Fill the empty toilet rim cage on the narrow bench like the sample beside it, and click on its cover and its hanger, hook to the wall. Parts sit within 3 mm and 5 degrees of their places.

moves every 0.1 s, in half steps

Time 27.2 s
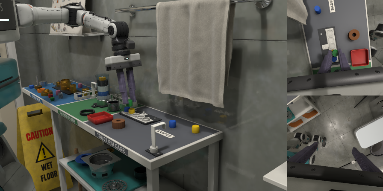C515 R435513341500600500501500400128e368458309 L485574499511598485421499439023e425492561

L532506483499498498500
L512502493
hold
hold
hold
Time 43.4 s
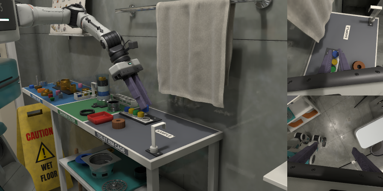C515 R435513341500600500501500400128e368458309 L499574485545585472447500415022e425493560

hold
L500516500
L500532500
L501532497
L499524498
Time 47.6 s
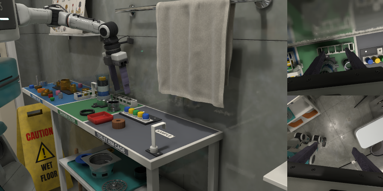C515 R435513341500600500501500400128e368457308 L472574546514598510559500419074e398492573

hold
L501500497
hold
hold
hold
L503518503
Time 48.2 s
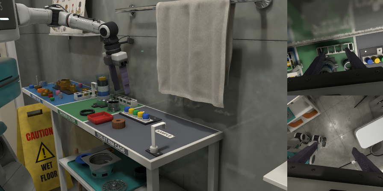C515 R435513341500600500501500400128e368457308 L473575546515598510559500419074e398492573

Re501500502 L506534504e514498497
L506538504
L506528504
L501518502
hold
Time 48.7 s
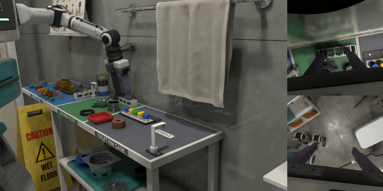C515 R435513341500600500501500400128e368457309 L474582547514598510559500419074e401492572

hold
hold
L501500502500500500479
hold
L500500500
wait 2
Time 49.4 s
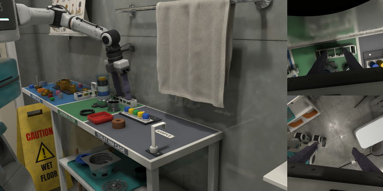C515 R435513341500600500501500400128e368457309 L474582547514598510559500419059e401492572

hold
L499488498
L496468495500500500492
L500456478501500497500
L515454451504502494500
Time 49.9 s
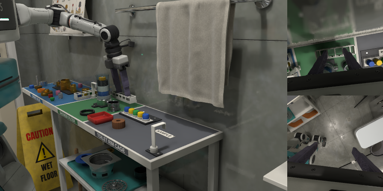C515 R435513341500600500501500400128e368457309 L474577545515598511559500419058e400491572

L526458430505502496500
L530464418
L529472409e571478468
L529480407498498501504
L529490407498496501500
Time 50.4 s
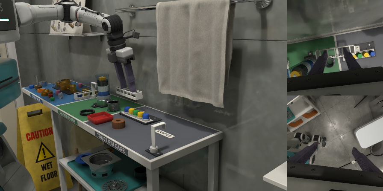C515 R435513341500600500501500400128e368458309 L482567522517598513559500419057e418487565

L528502406497496503500
L523512410497496503500
L518518418e559502447
L512520437498498501500e541502461
L508516460e526506473
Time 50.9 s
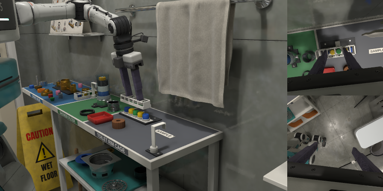C515 R435513340500600500501500400128e368457309 L488571500514598512562501421057e436487551

L504516481498500501500e512506487
L502516493
L500512500
hold
hold
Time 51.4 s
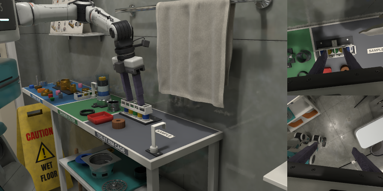C515 R435513341500600500501500400128e368457309 L489574497514598511562500421058e438488549

L500500500
L500500500500500500490
L500504500
L500512500
L500518500
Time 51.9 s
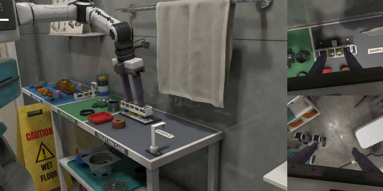C515 R435513341500600500501500400128e368457309 L489576497514598511562500421060e438489549

L500520500
L500520500
L502516499
L501512497
L499510498
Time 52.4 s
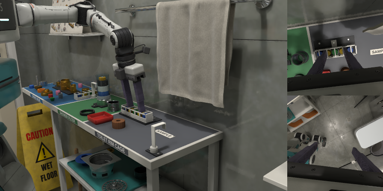C515 R435513341500600500501500400128e368457309 L489580497514598511562501421061e438491548

L498508501
hold
hold
hold
L500504500500500500511
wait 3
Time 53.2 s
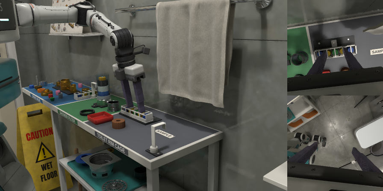C515 R435513341500600500501500400128e368457309 L489580497514598511562500421069e438492548

hold
L499504503
L499490503
L499466503
L500456500500508500476
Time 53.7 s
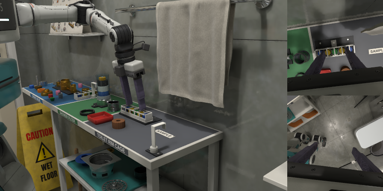C515 R435513341500600500502500400128e368457309 L489576497514598511561500421072e438490549

L500470500501520502500
L503486501501530504500
L502496499500536506500e497494503
L501500497500538506500
L500502500501538504500
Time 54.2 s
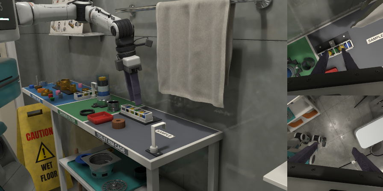C515 R435513341500600500501500400128e368457309 L489573497513599507533503406048e437488550

L500502500500538504500
L500502500500538504500
L500502500501536504500
L500502500502536506500e500494500
L500502500500538506500
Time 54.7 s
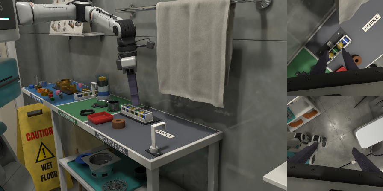C515 R435513341500600500501500400128e368457308 L489574497510599504497504400048e436488551

L500502500500538504500
L500502500501538504500
L500502500501538504500
L499502498500538506500
L500504500500536506500
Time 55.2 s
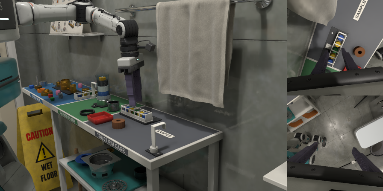C515 R435513341500600500501500400128e368457308 L489574497506600501461503408048e436489551

L500504500501536504500
L498502501501538504500e501494497
L498502501500538504500
L500502500500538504500
L500502500501536504500
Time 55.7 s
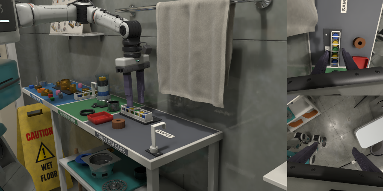C515 R435513341500600500501500400128e368458309 L489575497502600500431501428048e437489550

L500504500501534504500
L500510500501524504500
L501524502501510502500
L501534502
L500534500
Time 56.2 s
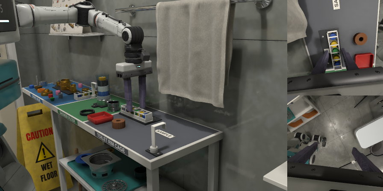C515 R435513341500600500501500400128e368458309 L489581497500600500421500438048e438492548

L500526500
hold
L500502500
hold
hold
L500500500500500500478
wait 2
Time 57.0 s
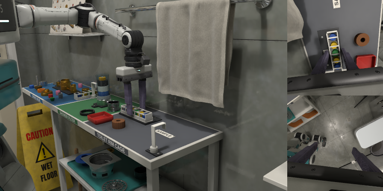C515 R435513341500600500501500400128e368458309 L489583497500600500421500438048e438493548

hold
hold
hold
L500506500
L500514500
L500524500
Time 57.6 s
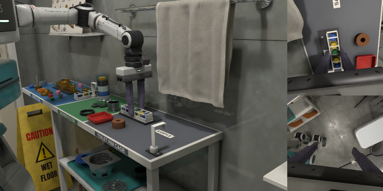C515 R435513340500600500501500400128e368458309 L489583497500600500421500438035e439493548

L500530500e501508497
L498534501e501510497
Le503508497
hold
hold
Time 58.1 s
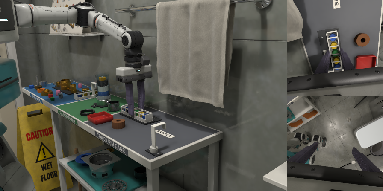C515 R435513340500600500502500400128e368458309 L489583497500600500421500438035e439493548

hold
L498522501
L498512501
L498504501
L500498500
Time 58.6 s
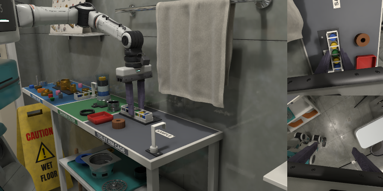C515 R435513341500600500501500400128e368458309 L489583497500600500421500438035e439493548

L500496500
hold
hold
hold
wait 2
L500502500
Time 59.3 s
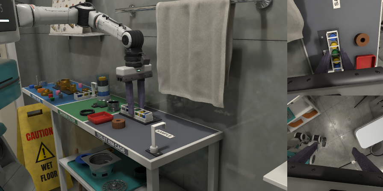C515 R435513341500600500501500400128e368458309 L489583497500600500421500438035e439493548

L500504500500500500511
hold
hold
hold
hold
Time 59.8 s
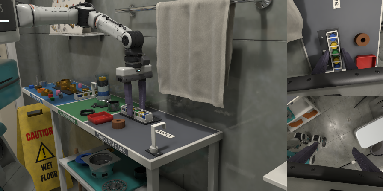C515 R435513341500600500501500400128e368458309 L489583497500600500421500438046e439493548

hold
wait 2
L500478500
L499454498500498500494
L502448482500490500500
L505458462497478499500
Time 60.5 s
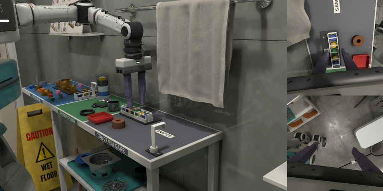C515 R435513341500600500501500400128e368458309 L489574494501600500425500434046e438490548

L508470448497470499500
L507482441497466499500
L509486439499464496500e526488462
L509488439499464496500e525486460
L509488439497464497500
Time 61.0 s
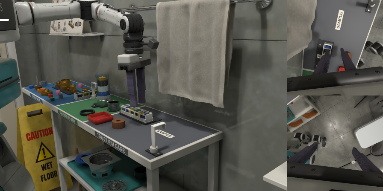C515 R435513341500600500501500400128e368457309 L492569478503600499451500413040e445487539

L510490438497464497500
L510490438499464496500
L509490439499464496500
L510488438499464496500
L510488438499464496500e520490445
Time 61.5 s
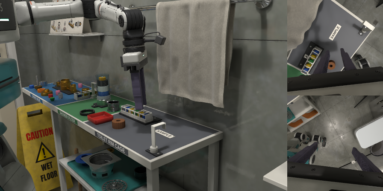C515 R435513341500600500501500400128e368458309 L495566460507600499484500401040e451486526

L511490440499462496500e517488444
L511490440500462496500
L509490441500464496500
L511490440499464496500
L511492440499464496500
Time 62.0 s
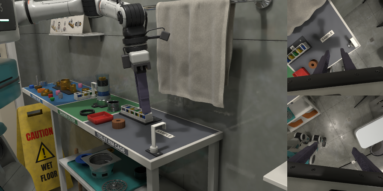C515 R435513341500600500501500400128e368458309 L498564444510599502520500402040e456484509

L509494441500464496500
L509496441500464496500
L510500443500464496500
L509506445501466497500e495504427
L508510450501468497500
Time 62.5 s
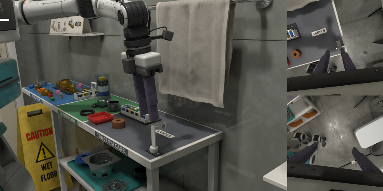C515 R435513341500600500501500400128e368457309 L501564428511599507552501415040e456485489

L506512461500476496500
L503510475501484497500
L502504489
L500502496499498498500
hold
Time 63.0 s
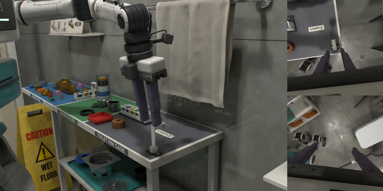C515 R435513341500600500501500400128e368457309 L501566423512599509561500421040e455487480

L501500502
L501502502
L503520503
L506542504
L506554504
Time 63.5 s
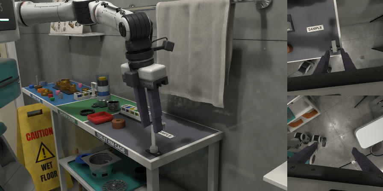C515 R435513341500600500501500400128e368457309 L502572424512599509561500421040e455490480

L506556504500498500500
L506550504
L505540502
L503522503
hold
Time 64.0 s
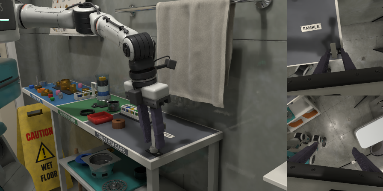C515 R435513341500600500501500400128e368457309 L503582425512599509562500421040e455497479

L500500500
hold
L500500500500500500467
hold
hold
hold
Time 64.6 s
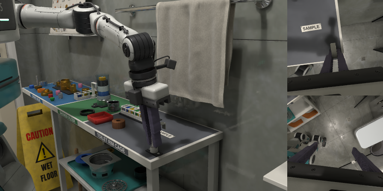C515 R435513341500600500501500400128e368457309 L503582425512599509562500421013e455498479

hold
hold
L500496500
L500476500e503482501
L500456504e504468511
L496448529e509460539
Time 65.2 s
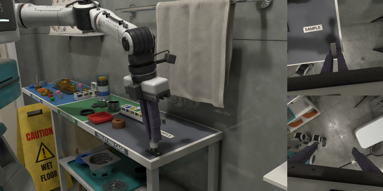C515 R435513341500600500501500400128e368458309 L503577425512599509562500421013e455494480

L493452559e512456570
L487472584
L485492600
L485498606
L485500606503500501500e489484599
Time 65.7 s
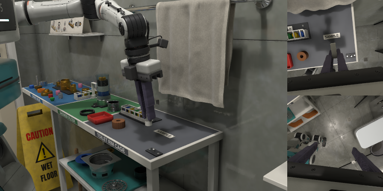C515 R435513341500600500501500400128e368458309 L500570448513599509561499421013e456486506

L485500606e481482595
L485500606e476490593
L488500608e469492591
L487500606e463492587
L489500605e459496582
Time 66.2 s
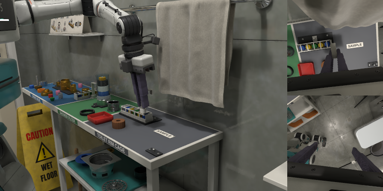C515 R435513341500600500502500400128e368458309 L496570478513599509561500421013e448483532

L495498605e455498577
L504500599e461502560
L510504586501500502500e467506547
L509516557e480508527
L505528530500498500500
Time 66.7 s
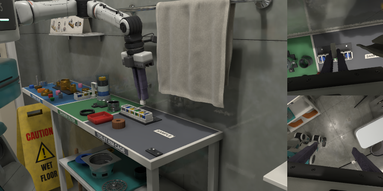C515 R435513341500600500501500400128e368458309 L496571502512599509561500421013e438484548

L502532512
L501530502
L499518498
L500506500
hold
L500500500
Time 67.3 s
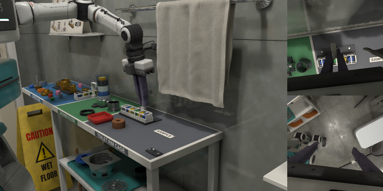C515 R435513341500600500501500400128e368458309 L496577503512599509562500422013e438486548

hold
L500502500
L500504500
L500508500
L500510500
L500510500
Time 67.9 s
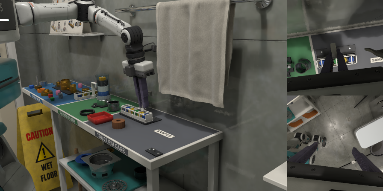C515 R435513341500600500501500400128e368458309 L496579503512599509562500422013e439487548

L500510500
L500510500
L500510500
hold
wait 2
L500512500
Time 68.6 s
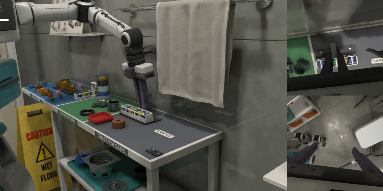C515 R435513341500600500501500400128e368458309 L496581503512599509562500422013e439488547

L500520500
L498526501
L498532501
L500532500
hold
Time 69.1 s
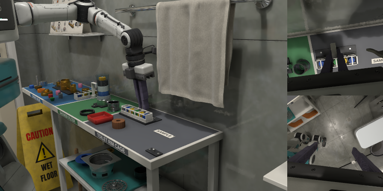C515 R435513340500600500502500400128e368458309 L496581503512599509562500422013e439489547

hold
L498522501
L498510501
L498502501
L500496500
hold
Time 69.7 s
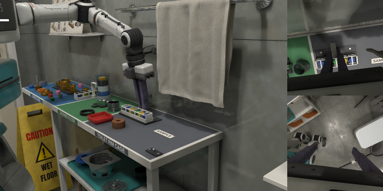C515 R435513341500600500501500400128e368458309 L496581503512599509562500421013e439489547

L500496500
Le501488497
hold
hold
L500502500
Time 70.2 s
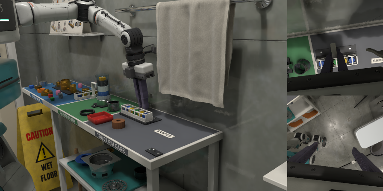C515 R435513341500600500501500400128e368458309 L496581503512599509562500422013e439487547

L500506500500500500517
hold
hold
hold
hold
hold
